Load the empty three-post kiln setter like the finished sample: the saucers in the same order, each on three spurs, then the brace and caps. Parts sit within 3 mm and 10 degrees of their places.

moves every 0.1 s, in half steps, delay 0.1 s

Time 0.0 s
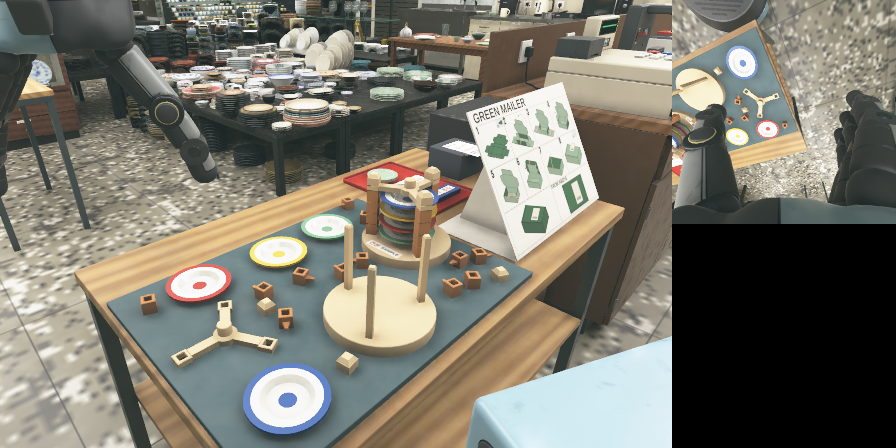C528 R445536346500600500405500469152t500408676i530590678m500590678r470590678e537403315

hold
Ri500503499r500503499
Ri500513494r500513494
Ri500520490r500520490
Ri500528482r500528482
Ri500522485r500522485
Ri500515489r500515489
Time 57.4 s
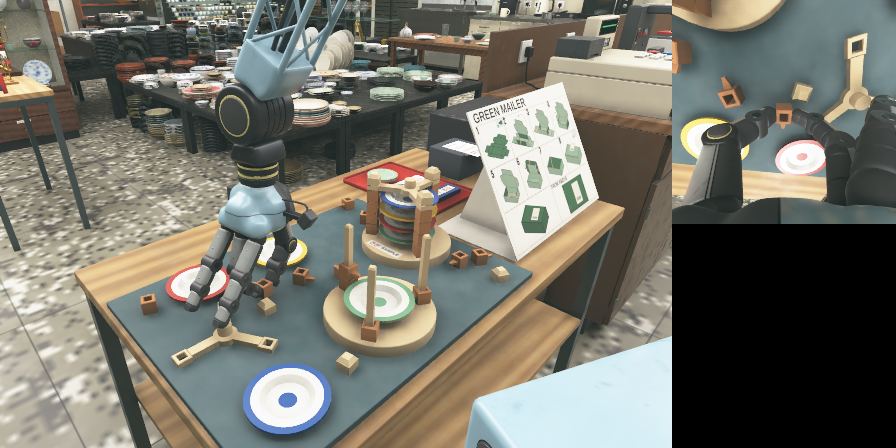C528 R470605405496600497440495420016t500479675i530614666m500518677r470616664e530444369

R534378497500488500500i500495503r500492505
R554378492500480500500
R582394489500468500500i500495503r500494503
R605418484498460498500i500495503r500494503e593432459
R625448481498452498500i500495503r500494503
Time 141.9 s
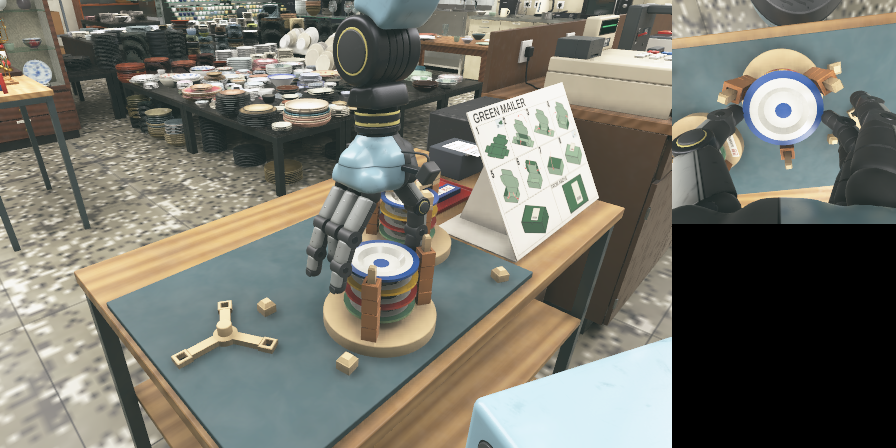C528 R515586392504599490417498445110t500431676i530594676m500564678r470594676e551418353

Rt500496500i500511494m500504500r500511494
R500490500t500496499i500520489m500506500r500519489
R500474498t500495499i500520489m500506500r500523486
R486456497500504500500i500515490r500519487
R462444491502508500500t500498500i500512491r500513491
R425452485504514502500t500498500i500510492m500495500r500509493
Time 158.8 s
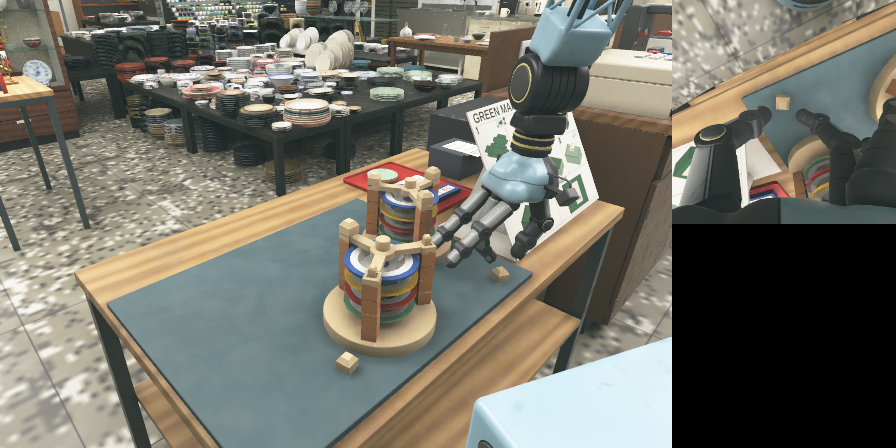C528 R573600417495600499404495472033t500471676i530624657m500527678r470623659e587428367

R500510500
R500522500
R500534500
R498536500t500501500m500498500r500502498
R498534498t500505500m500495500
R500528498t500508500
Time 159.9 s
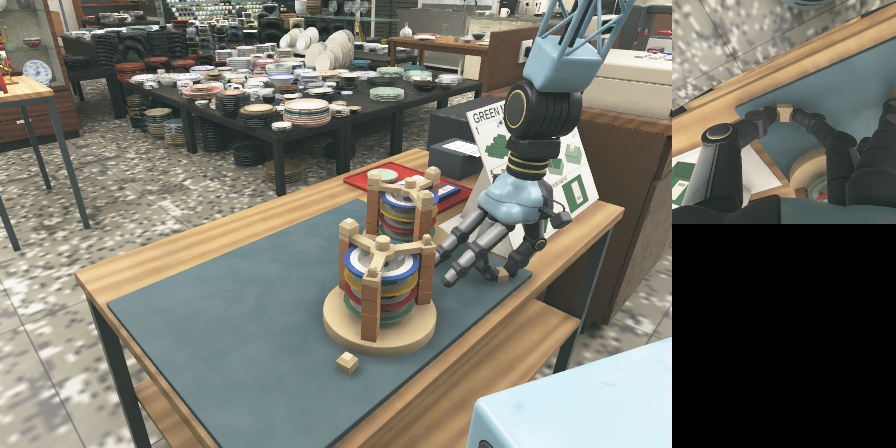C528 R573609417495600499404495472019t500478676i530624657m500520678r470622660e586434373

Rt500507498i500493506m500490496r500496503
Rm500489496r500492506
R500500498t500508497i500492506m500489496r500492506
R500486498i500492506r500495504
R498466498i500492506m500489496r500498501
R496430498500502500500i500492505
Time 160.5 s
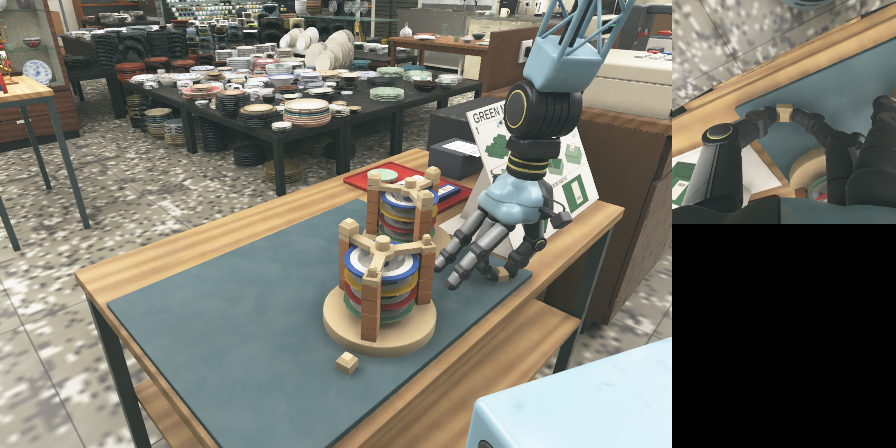C528 R573609417495600499404495472017t500479675i530615665m500519678r470609670e586434373

R490400492500504500500i500492505
R477380485500506500500i500492505r500502498
R461378471500510500500i500492505e468418405
R436394456500516500500i500492504
R416414445498522500500
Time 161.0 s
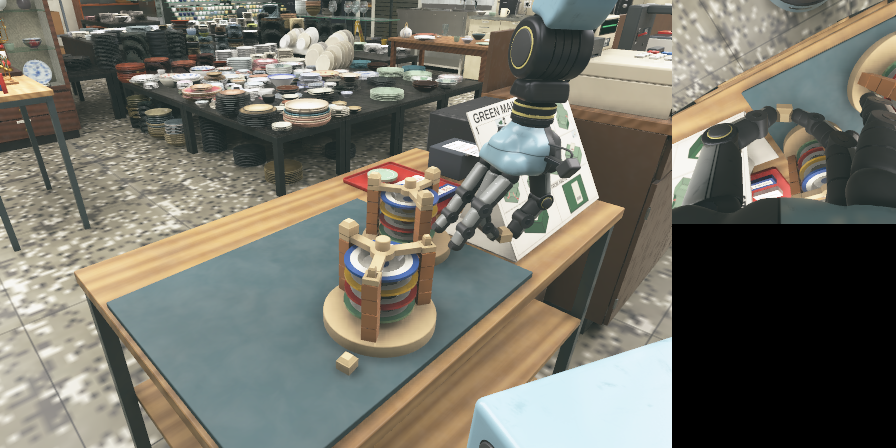C528 R567582413495600501403495477017t500479675i530602673m500519678r470602674e581413350

R401442434498528500500
R395466428498530500500i500496501
R391486424498530500500
R393494426498528500500
R395498428498528500500e453488468
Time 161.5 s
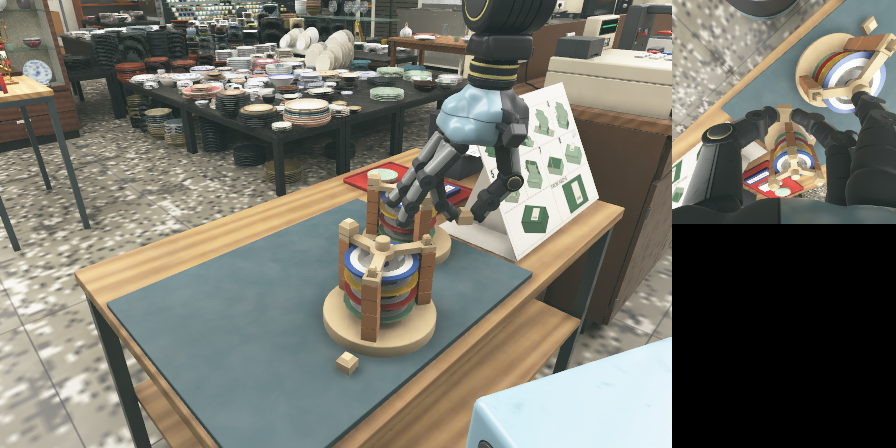C528 R542571395495600501400495502017t500479675i530595676m500519678r470602674e565405335

R395498428500528502500e469492475
R401500432500526502500e471494479
R410500437500524502500e463496477
R428500451498520502500e463498479
R451500464498514502500e471498483
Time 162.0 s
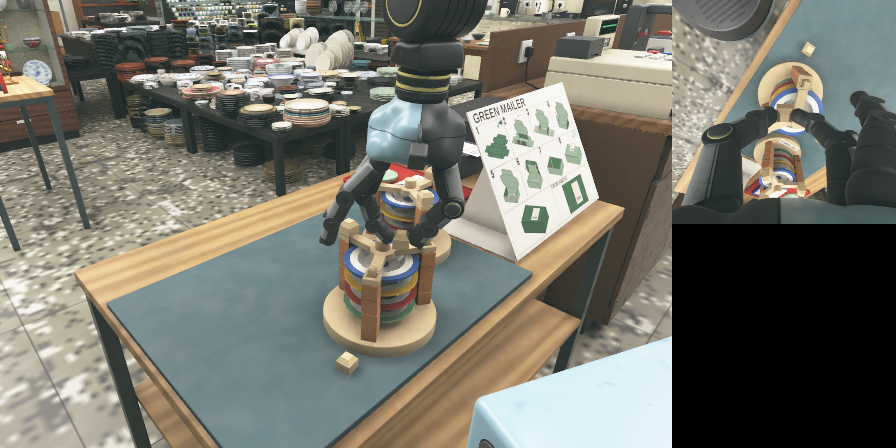C528 R519571380495600503403495522017t500479675i530594676m500519678r470602674e557403330

R471502479498508502500e484500493
R484504489500504500500e492502500
R492506496500502500500e496502504
hold
R502502500
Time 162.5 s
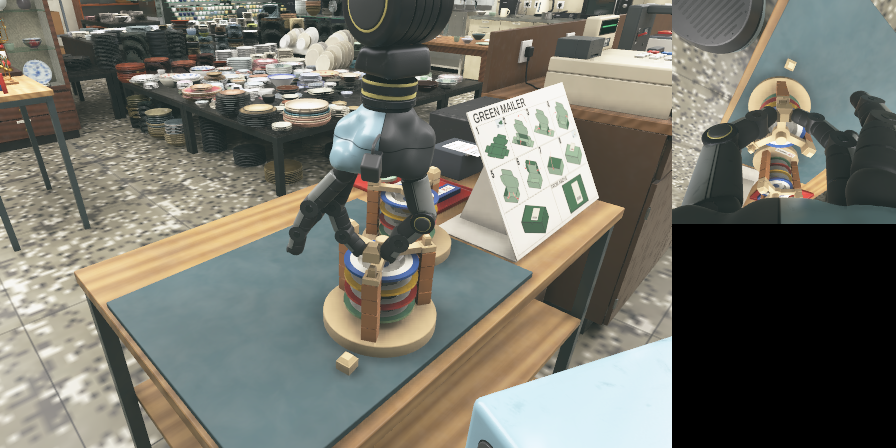C528 R511572375495600503405495530017t500479675i530594676m500519678r470602674e552403328

R502502500
hold
hold
hold
R500504500
R500510500t500506498m500492497r500505497
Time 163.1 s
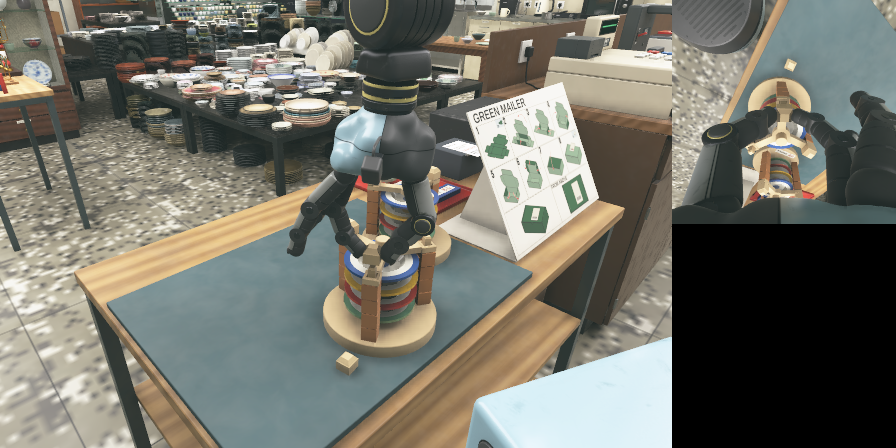C528 R511572375495600502405494530017t500479675i530594676m500519678r470602674e552404328

R502520500t500502499m500497499r500502499
R502524500t500499500m500501500r500501500
R502522500
R500516500t500499500
R500510500t500499500m500501500r500499501
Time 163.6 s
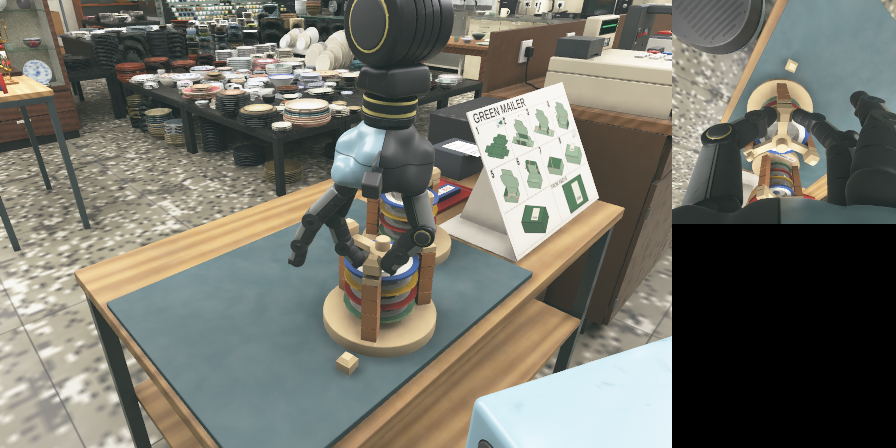C528 R512577375495600502405494530020t500478675i530594676m500521678r470602674e550406332

R500504500t500496500i500506498m500503500r500503498
Rt500493500i500513494m500506500r500510494
Rt500494500i500520489m500505500r500513491
Ri500518489m500503500r500512492
R500492500i500516489r500514489
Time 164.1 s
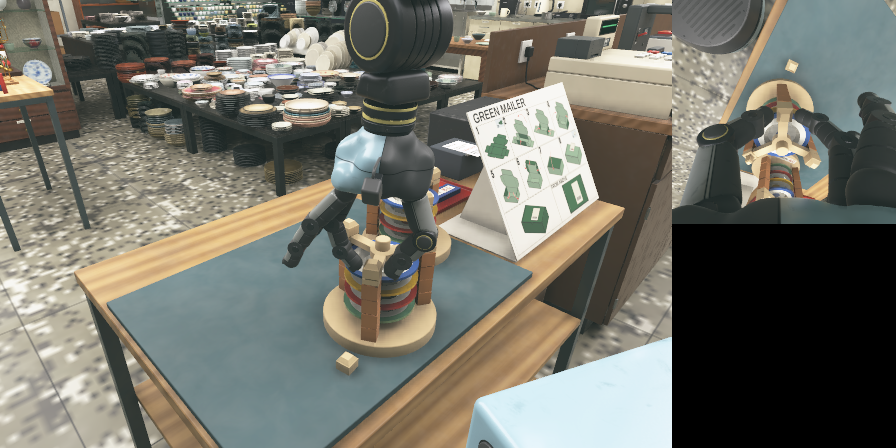C528 R512578375495600502405494530030t500473676i530606671m500526678r470608671e549406333

R500478500i500511491r500509493
R498464496500502500500i500507494r500509493
R494456492502508498500i500503497r500508493
R487472484504516496500r500505496
R479506475508524496500i500505496r500505496e465498475
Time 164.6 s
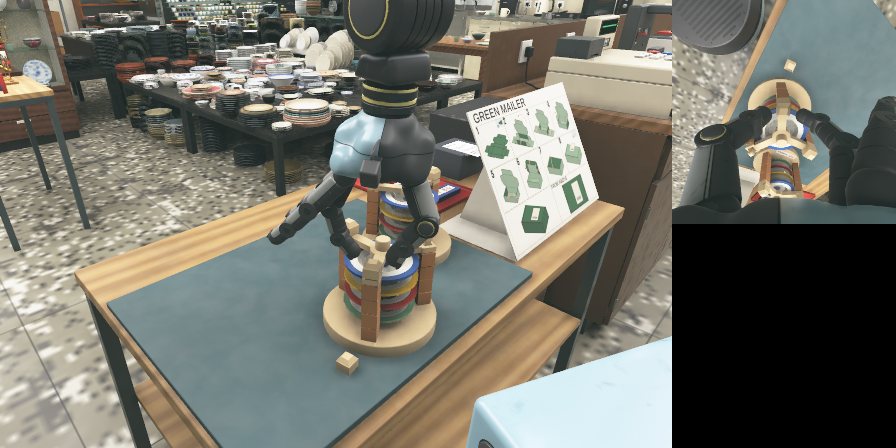C528 R511572374495600503405494532032t500471676i530620661m500527678r470620661e552403327

R475536471510530494500e444512490
R475552471510530494500e430522501
R477558471510526496500e422528503
R479562473510524498500e412534501
R481566479508522498500e406540499
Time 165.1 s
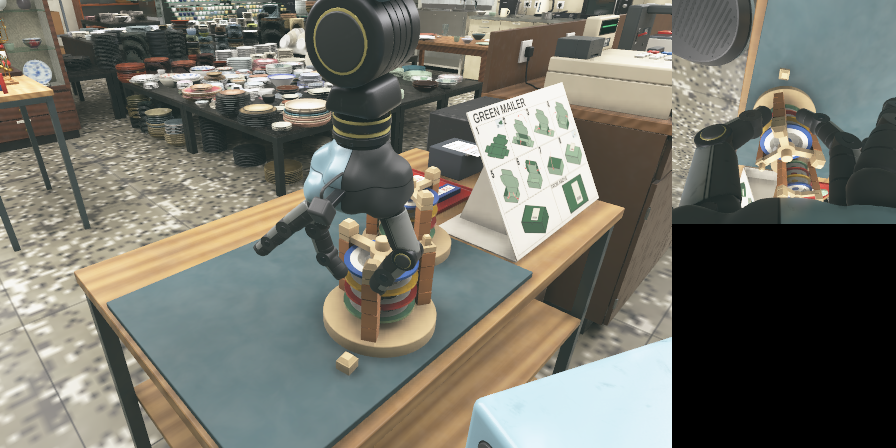C528 R505581367501599511416495554032t500471676i530625657m500527678r470623658e534408325

R485572485506514498500e406548505
R494572494e416550511
R500558498502502500500
R500538500
R500522500
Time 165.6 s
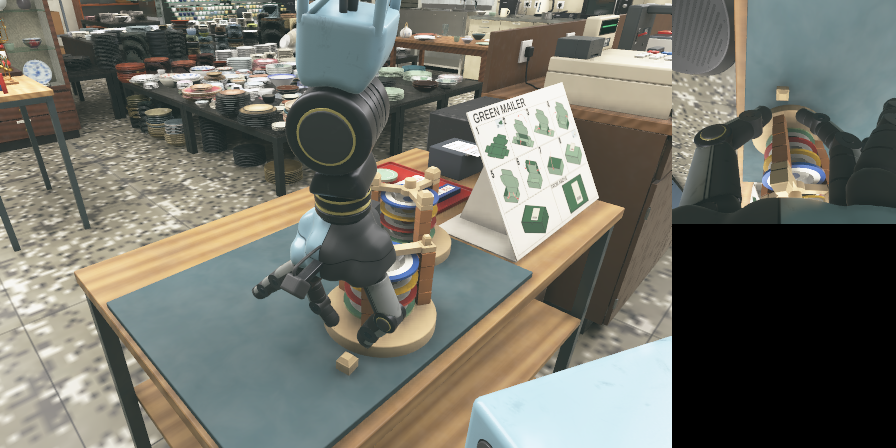C528 R503597365504599514421494561032t500471676i530625657m500527678r470623658e517417327

R500514500
R502508500
R500504500
R500502500
hold
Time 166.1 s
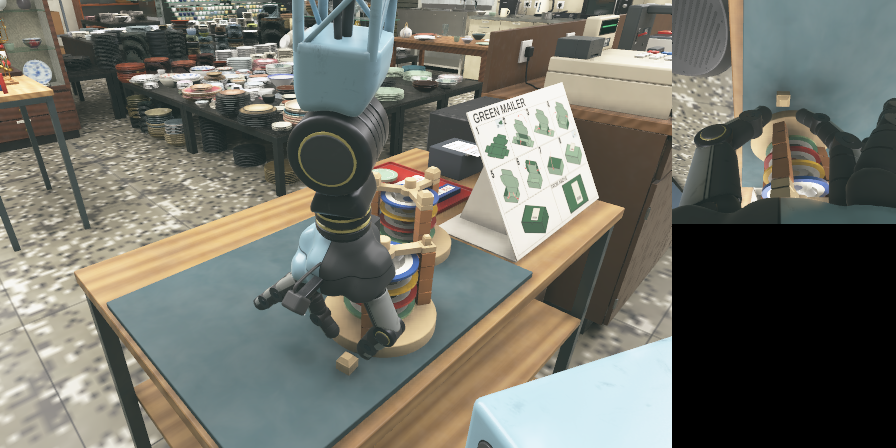C528 R503600365504599515421494561032t500471676i530625657m500527678r470623658e513420328

hold
hold
R500510500
R500520500
R500532500
